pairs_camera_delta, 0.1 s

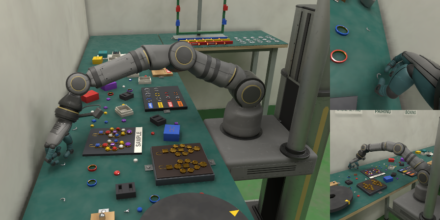R -285 141 829, 0 90 44, -52 38 -76, 10, tips 14 24 90, 14 55 91, 5 36 62. Base. Camera 504, 0 -90 -45

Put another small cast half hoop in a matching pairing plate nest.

position x=+3 y=+6 z=+0 rotation rx=+0.1 ry=-0.4 rz=-0.2 grip=-1 thumb thumb_x=+0 thumb_y=+0 thumb_z=+0 index index_x=+0 index_y=+0 index_z=+0 middle middle_x=+0 middle_y=+0 middle_z=+0
